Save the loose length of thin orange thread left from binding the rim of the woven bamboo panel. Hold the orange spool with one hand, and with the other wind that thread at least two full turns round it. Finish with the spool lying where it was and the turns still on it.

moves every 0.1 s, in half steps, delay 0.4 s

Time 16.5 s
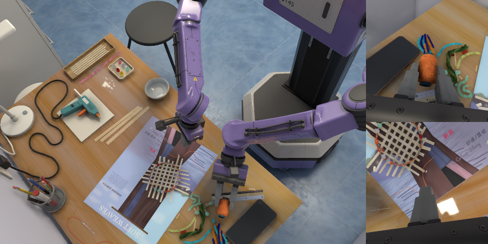C561 R472763369481598491454500589000e486687455 L499765318479564426404500527031e583687353

R495558489505492491500
R498542496
R500526498
R500518500
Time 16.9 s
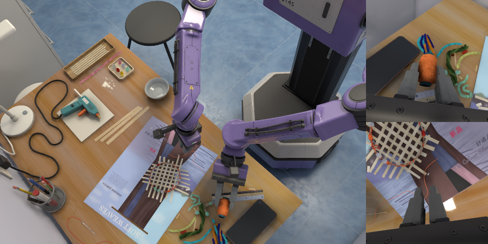C561 R470770367488599494450500586013e489693452 L499765318479564426404500527031e583687353

hold
R500508500
hold
hold
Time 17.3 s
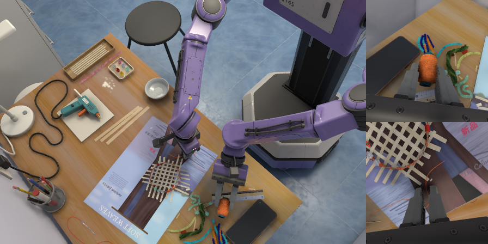C561 R470778366491599495448500585013e495700447 L499765318479564426404500527031e583687353

R500508500500500500487
hold
hold
R498508500
hold
